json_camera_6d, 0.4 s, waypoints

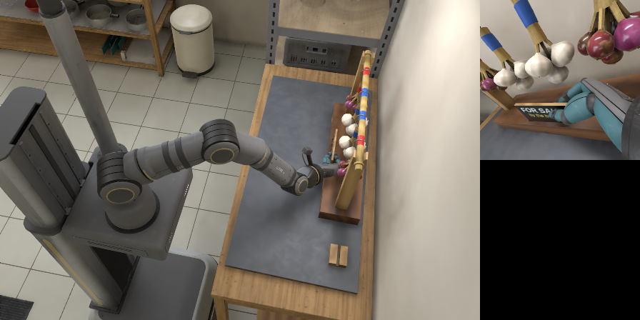R 296 -13 1389, 20 -53 83, 95 30 -5, 2, tips 13 30 105, 18 43 106, 3 46 105. Base. Camera 1219, 0 -57 -82
{"arm": {"position": [0.296, -0.013, 1.389], "rotation": [0.220, -0.797, -0.563, 0.954, 0.296, -0.047], "gripper": 0.002, "thumb": [0.013, 0.030, 0.105], "index": [0.018, 0.043, 0.106], "middle": [0.003, 0.046, 0.105]}, "base": [0.000, 0.000, 0.000]}

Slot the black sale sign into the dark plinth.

{"arm": {"position": [0.298, -0.011, 1.397], "rotation": [0.220, -0.807, -0.548, 0.954, 0.296, -0.052], "gripper": 0.002, "thumb": [0.013, 0.029, 0.105], "index": [0.018, 0.044, 0.106], "middle": [0.003, 0.047, 0.105]}, "base": [0.000, 0.000, 0.000]}
